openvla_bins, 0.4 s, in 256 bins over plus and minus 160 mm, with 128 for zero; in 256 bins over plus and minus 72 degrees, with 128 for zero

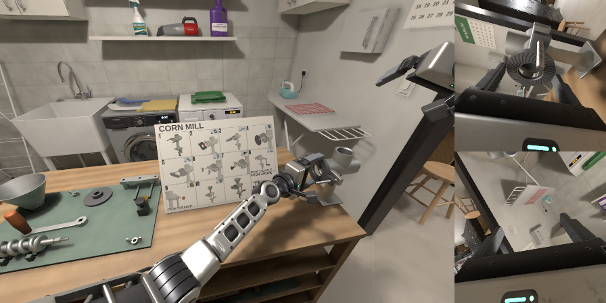R 395 -128 375, 21 -5 98, -86 -49 16, 110. L 281 58 558, 86 -27 44, 0 85 53, 91. Base. Head 14 32. Camera 1354, 0 -85 -53

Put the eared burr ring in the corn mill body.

128 128 128 128 128 128 255 136 127 129 128 128 128 188 128 128 128 128 128
